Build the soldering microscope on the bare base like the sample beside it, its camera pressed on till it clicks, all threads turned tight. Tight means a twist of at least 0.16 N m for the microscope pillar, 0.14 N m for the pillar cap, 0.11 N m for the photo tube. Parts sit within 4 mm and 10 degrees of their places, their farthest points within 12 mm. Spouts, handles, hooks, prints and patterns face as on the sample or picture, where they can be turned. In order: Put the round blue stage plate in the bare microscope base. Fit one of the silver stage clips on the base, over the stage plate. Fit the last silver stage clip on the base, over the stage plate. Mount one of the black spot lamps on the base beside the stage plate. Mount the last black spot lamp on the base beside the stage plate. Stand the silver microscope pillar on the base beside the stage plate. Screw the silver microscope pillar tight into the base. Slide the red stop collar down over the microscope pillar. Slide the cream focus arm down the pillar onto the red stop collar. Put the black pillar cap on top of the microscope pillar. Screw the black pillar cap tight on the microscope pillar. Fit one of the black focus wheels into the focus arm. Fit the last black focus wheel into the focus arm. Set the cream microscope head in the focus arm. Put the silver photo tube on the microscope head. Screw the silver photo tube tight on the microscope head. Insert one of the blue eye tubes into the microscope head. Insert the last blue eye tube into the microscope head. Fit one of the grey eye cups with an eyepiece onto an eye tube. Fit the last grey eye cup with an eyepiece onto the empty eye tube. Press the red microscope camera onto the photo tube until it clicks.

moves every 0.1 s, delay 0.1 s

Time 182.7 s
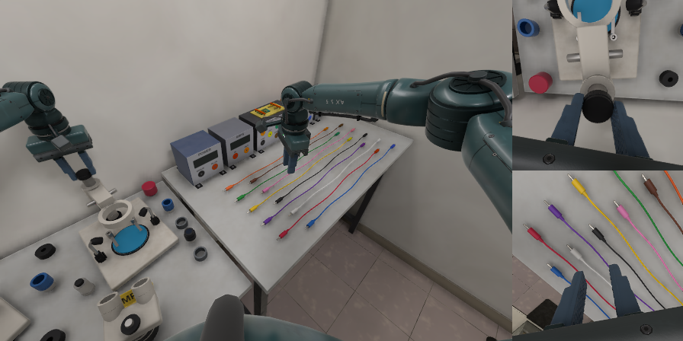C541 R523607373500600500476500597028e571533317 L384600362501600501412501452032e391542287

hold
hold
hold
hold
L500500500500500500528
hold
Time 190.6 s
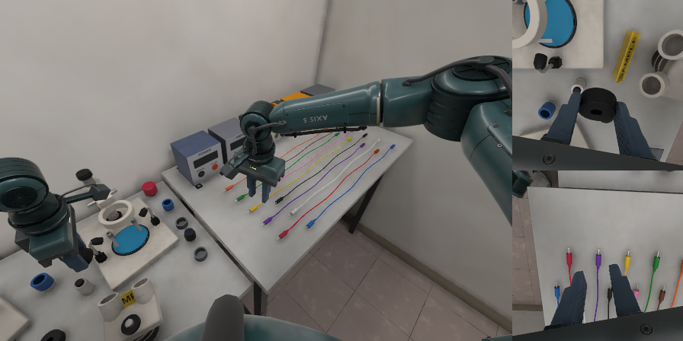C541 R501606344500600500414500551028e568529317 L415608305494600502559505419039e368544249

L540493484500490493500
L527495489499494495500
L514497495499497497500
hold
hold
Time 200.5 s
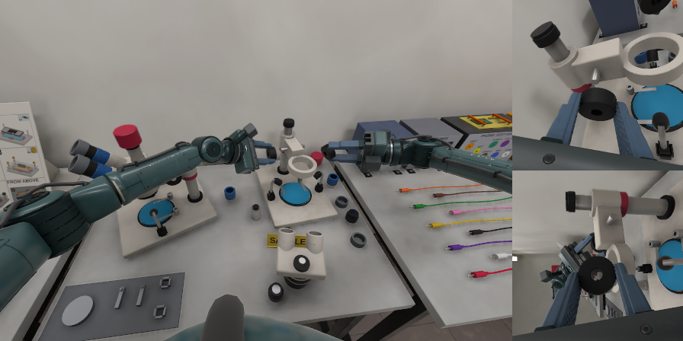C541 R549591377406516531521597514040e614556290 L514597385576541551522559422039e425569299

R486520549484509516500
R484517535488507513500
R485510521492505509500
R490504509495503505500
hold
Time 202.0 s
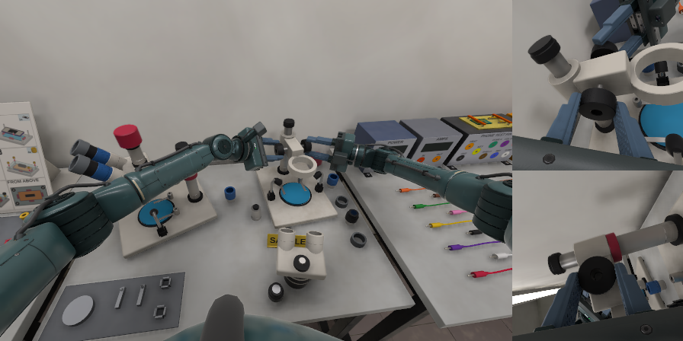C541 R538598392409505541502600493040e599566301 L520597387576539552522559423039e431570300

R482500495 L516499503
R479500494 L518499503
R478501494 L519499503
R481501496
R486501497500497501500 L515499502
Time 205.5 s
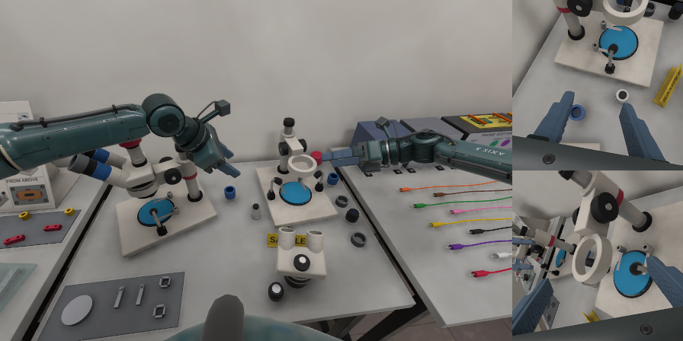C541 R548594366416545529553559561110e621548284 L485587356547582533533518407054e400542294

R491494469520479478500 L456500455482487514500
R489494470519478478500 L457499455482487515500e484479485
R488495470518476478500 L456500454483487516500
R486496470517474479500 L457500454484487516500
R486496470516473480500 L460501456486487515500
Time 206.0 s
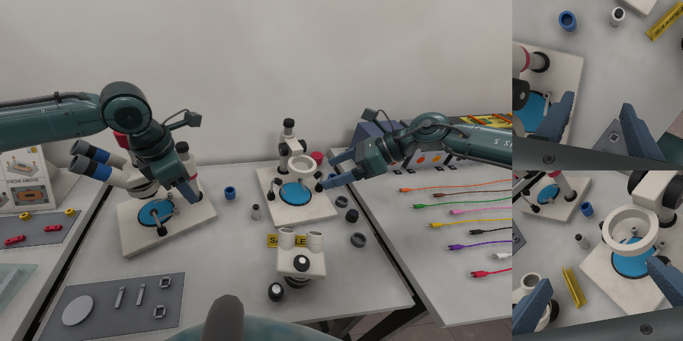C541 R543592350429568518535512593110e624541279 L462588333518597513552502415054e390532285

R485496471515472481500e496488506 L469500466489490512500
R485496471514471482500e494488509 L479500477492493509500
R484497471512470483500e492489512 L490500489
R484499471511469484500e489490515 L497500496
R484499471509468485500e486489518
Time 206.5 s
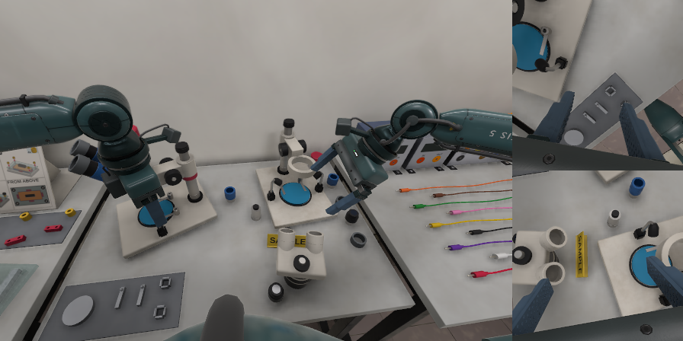C541 R535590335449586506483483597110e622536282 L450588320501600501563500422054e386530280

R484501471508468485500
R484503471506467486500
R484506472505466487500
R485510473503465488500
R487515474502465488500
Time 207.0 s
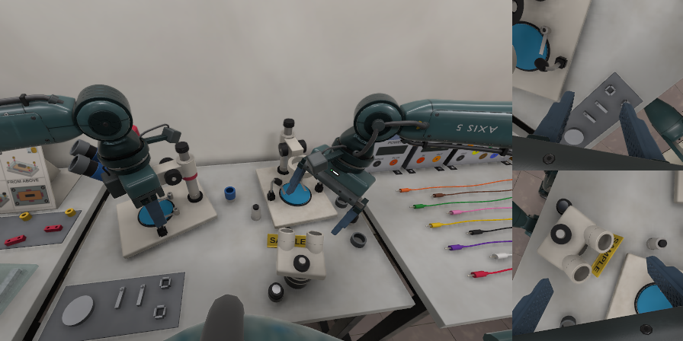C541 R528592320472596494427483566110e614531293 L450588320501600501563500422054e386529280

R491521477500465489500e472497524
R494524482498466490500e471500523
R498522488497473493500e477503517
R500517493498480495500
R501510497499489497500 L500500500
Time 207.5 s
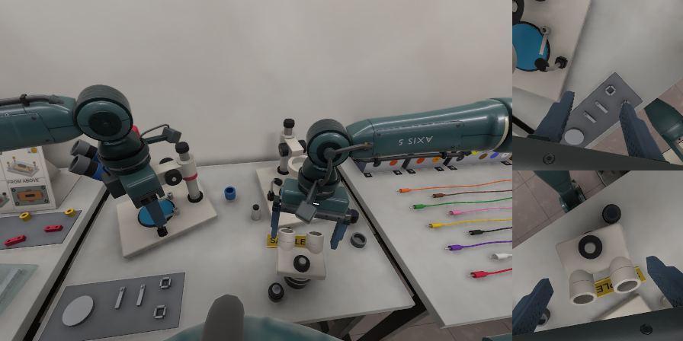C541 R524602310495598483401498516110e600530304 L450588320501600501563500422054e386529280

hold
hold
hold
R500508499
R500517497
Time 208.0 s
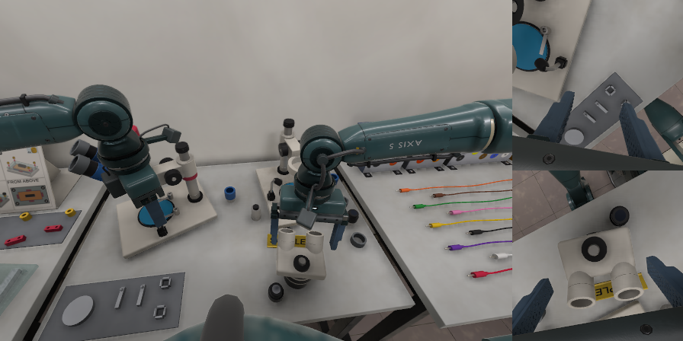C541 R524605310498599483400500510110e597532306 L450588320501600501563500422054e386530280

R499527495
R499532494500500501500
R499528495
R500520496
R500510498
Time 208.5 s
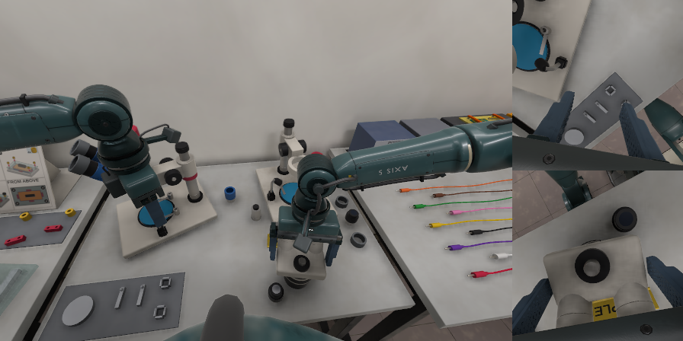C541 R524617307497598482400499510110e596538307 L450588320501600501563500422054e386530280

hold
hold
hold
R500500501500500500460
R500500501500500500460
R500500500500500500460
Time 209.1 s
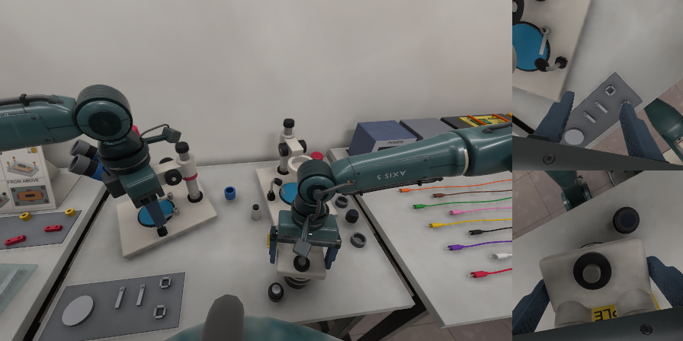C541 R524619307497598482401499510104e596539308 L450588320501600501563500422054e386530280

R500500500500500500490
R500500500500500500490
R500500500500500500490
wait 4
R500496500
R500492500500499500500
R499483501501493501500
R499475502502485503500
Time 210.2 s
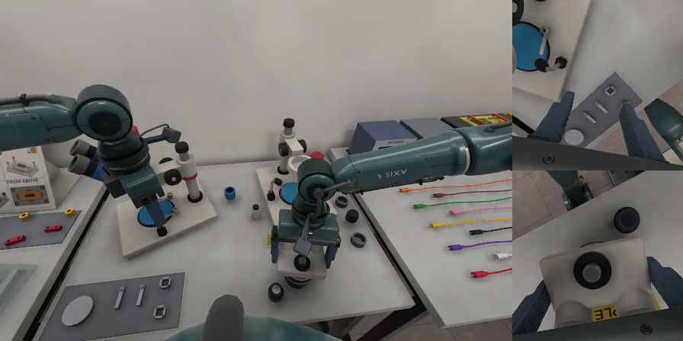C541 R524618307497598482400499508104e596539307 L450588320501600501563500422054e386530280

R499466504503476505500
R500463507504468505500e505482495
R500462510505464505500e504481495
R501465513505463505500e504485495
R502467517505462505500e504489495
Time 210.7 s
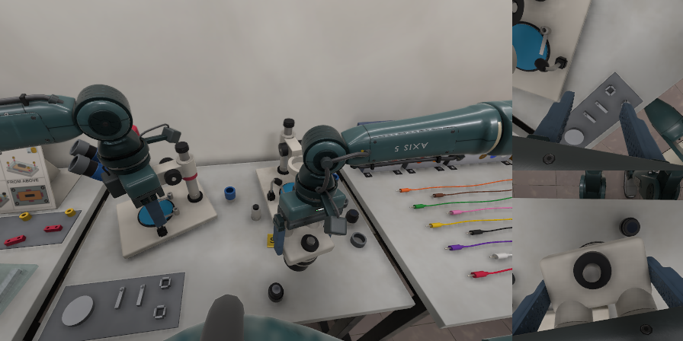C541 R524602310497599488410492458104e598531305 L450588320501600501563500422054e386529280

R502468519505462505500e504489495
R502469521505463504500e503490496
R503471522505463503500e502492497
R504473524505462503500e502493497
R504474525505462502500e500493498
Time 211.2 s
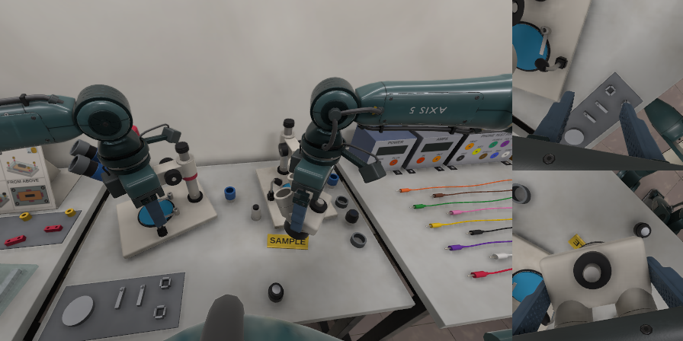C541 R526586322496600495463494407104e600526303 L450588320501600501563500422054e386529280

R504474527506462502500e499494499
R503475527506462501500e497495501
R504477528506462500500e497495501
R504479529505462500500e495496502
R504480530505462500500e495496502
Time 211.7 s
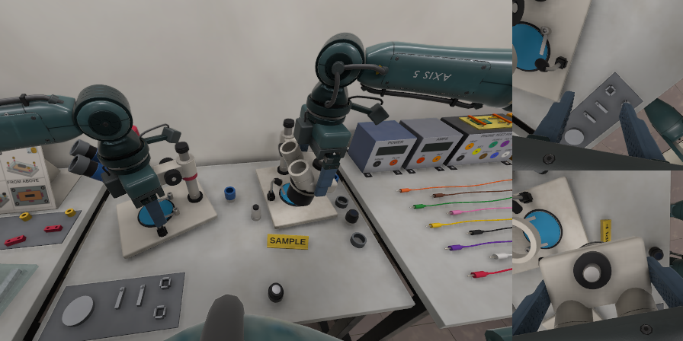C541 R528576335496600502523503403104e599524303 L450588320501600501563500422054e386529280

R504480531506462499500
R505482531506463498500
R505485532506463498500
R505488533506462497500
R505491534506462497500
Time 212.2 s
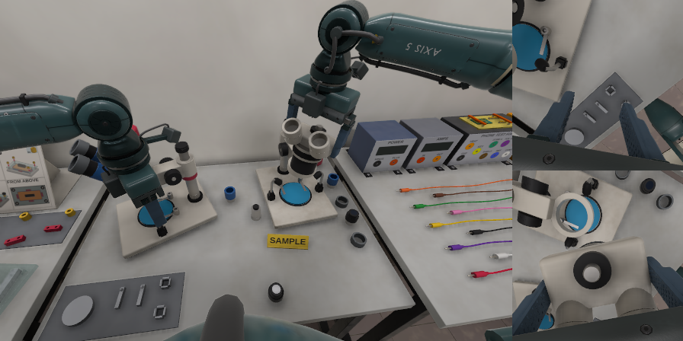C541 R530568352495599509579509439104e596523305 L450588320501600501563500422054e386529280

R505497533506462496500
R505504532506462496500
R504514526506463495500e494507505
R503522519506464494500e498509503
R501522510505470495500e501509501
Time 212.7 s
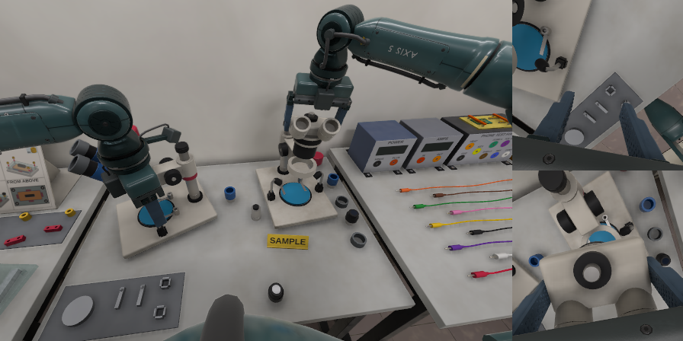C541 R532573369495598517600504509104e591527309 L450588320501600501563500422054e386530280

R500516504504478496500e502507500
R500506501502489498500e501502500
R500500499
hold
hold
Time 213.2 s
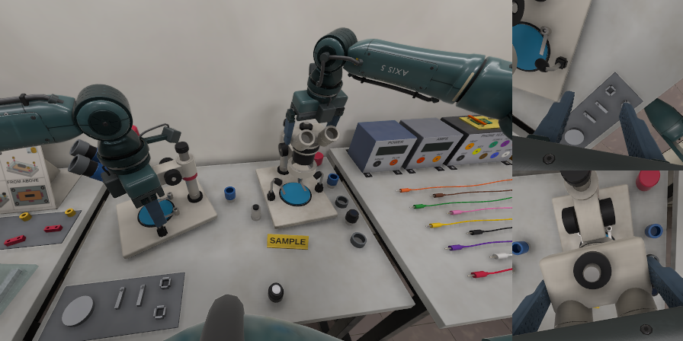C541 R532578370494598519596500529104e592529309 L450588320501600501563500422054e386529280

R500497499
hold
hold
R500496499
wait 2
R500500498500499500500
R500504498
R501507499
R500506500
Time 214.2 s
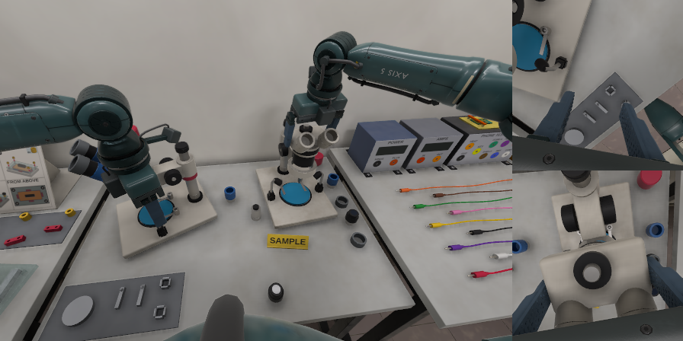C541 R533580370494598518596500529104e592530309 L450588320501600501563500422054e386530280

R500505500
R499505499
R500503499
hold
hold
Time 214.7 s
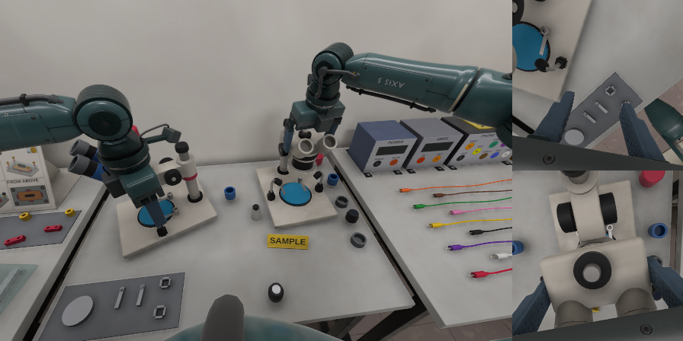C541 R533584370494598519596500529104e592531309 L450588320501600501563500422054e386529280

R500496499
R500497499
R500502499
R500508499
R500512500
R500512500
R500509499
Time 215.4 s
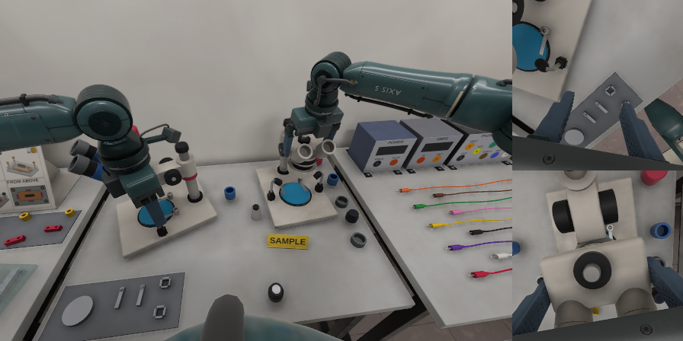C541 R533589370494598519596500529104e592533309 L450588320501600501563500422054e386529280

R500506499
hold
R500499499
hold
hold
R500499500500500500510
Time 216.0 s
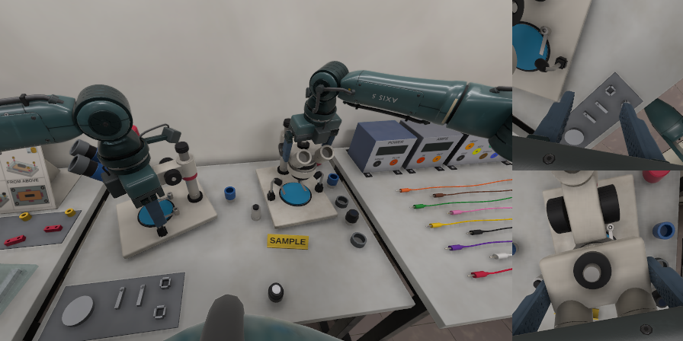C541 R533592370494598519596500529104e592535309 L450588320501600501563500422054e386529280

hold
R500500499500500500500
hold
R501500499
R501496499
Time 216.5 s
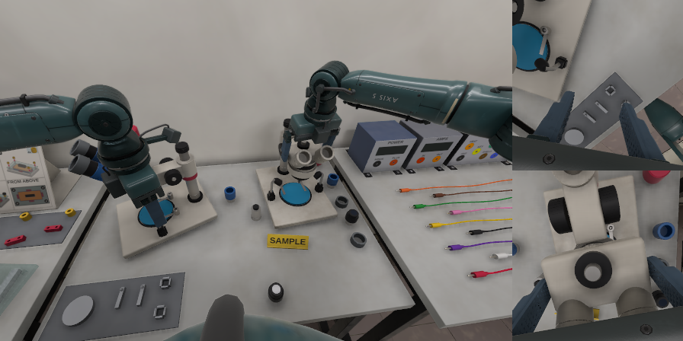C541 R533592370494598519596500529110e593535309 L450588320501600501563500422054e386530280

R500488497
R500480496
R497472498500501500500
R490468502498503500500
R477466507497505501500
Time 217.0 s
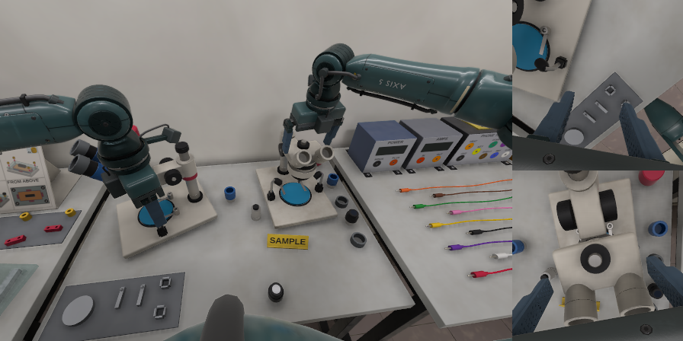C541 R531580370494598518596501528110e591530310 L450588320501600501563500422054e386530280

R466467511497507500500
R457471509497507500500
R452478502496507500500
R455490491497507500500
R461504479497507500500
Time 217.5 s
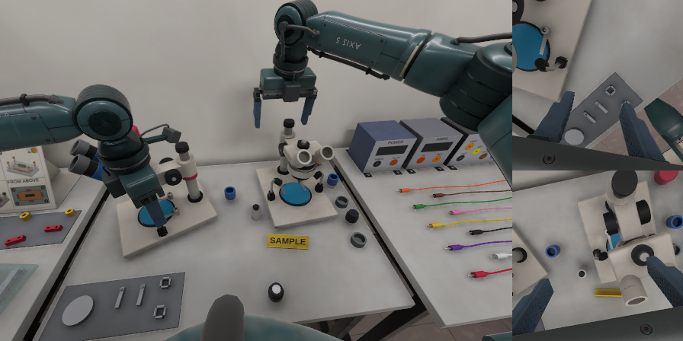C541 R510568371496599512599502515110e569524316 L450588320501600501563500422054e386530280

R470520472497507500500e490503502
R479535470497507500500
R487545472497507500500
R493550476496508500500
R496552481496508500500
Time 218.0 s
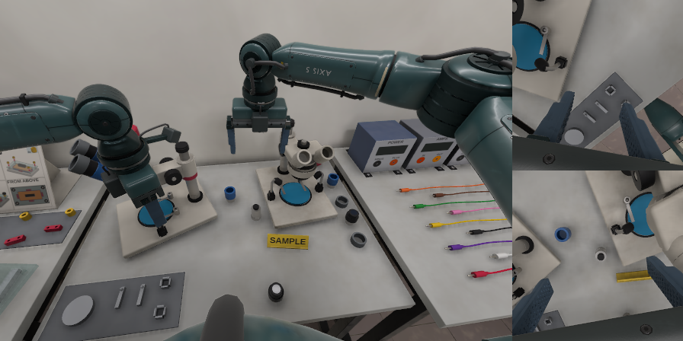C541 R500586357497600507600502502110e568530317 L450588320501600501563500422054e386529280

R498553485496507500500
R499554489497507499500
R500554492497507499500
R500546495497506499500
R501533498498504500500
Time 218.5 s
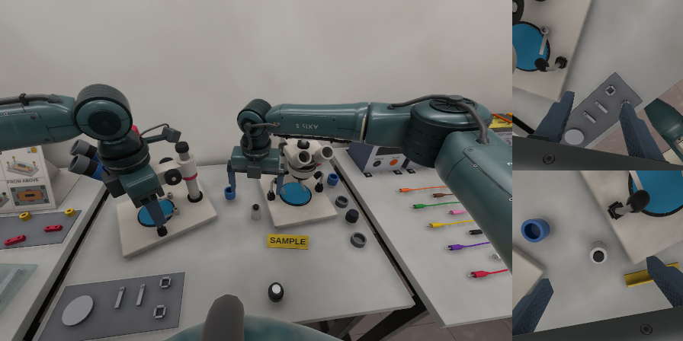C541 R499611351499600501599501490110e567541318 L450588320501600501563500422054e386529280

R500519500499503500500
R501508500
hold
hold
hold
hold
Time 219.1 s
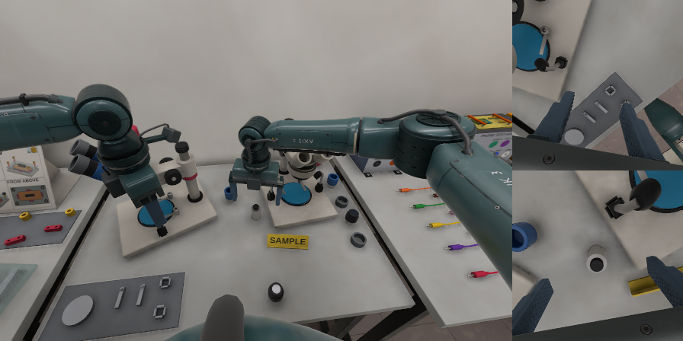C541 R499618351499600500599501486110e566546318 L450588320501600501563500422054e386529280

hold
R500500501
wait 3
R499503500500500500460
R499506500500500500460
R500512500500500500460
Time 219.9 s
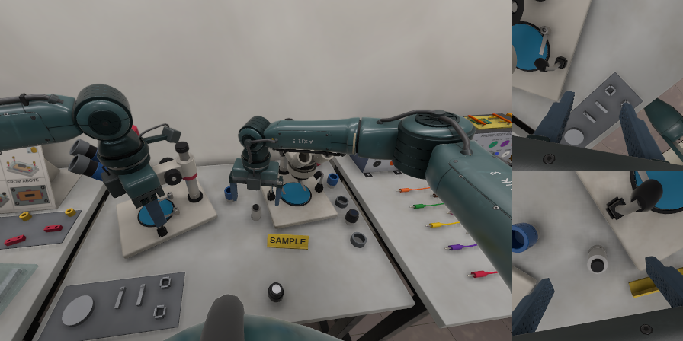C541 R499619351499600500599501486099e565547318 L450588320501600501563500422054e386529280

R500516500500500500460
R500519500500500500460
R500520500500500500465
R500518500
R500514501
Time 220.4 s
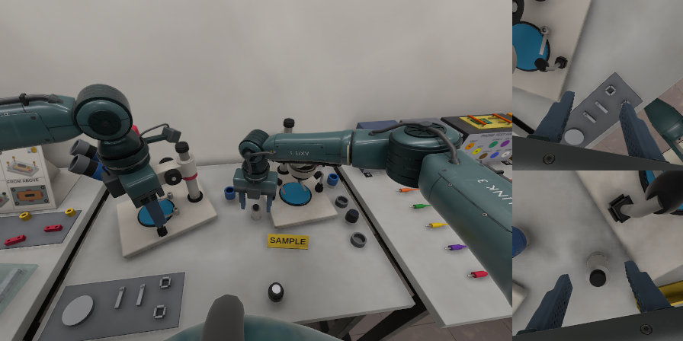C541 R499627351499600499599501486058e564551317 L450588320501600501563500422054e386529280

R500510500
R500507500
R500504500
hold
hold
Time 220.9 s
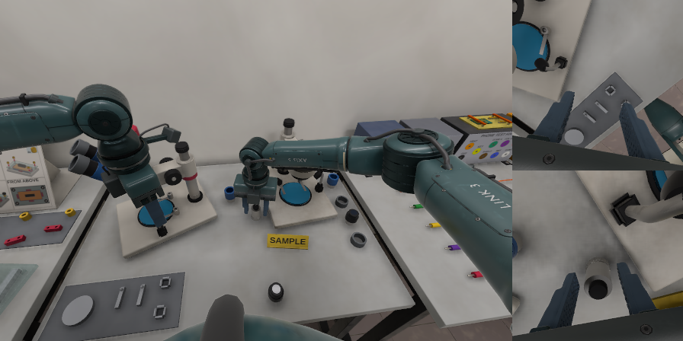C541 R499631351499600500599501486046e563554317 L450588320501600501563500422054e386529280

hold
R500500500500500500460
R500500500500500500460
R500500500500500500460
R500500500500500500466
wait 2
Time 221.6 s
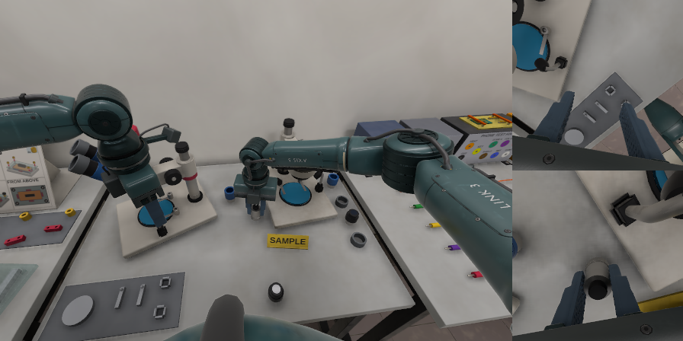C541 R499631351499600500599501486027e563554317 L450588320501600501563500422054e386529280

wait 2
R500497500 L508500496503503498490
R500493500 L518501491506507495500
R500484500501499500500 L533501485512514491500
R500476502501498500500 L545502482517519488500
R499463507500496500500 L554502482521522487500e502505504
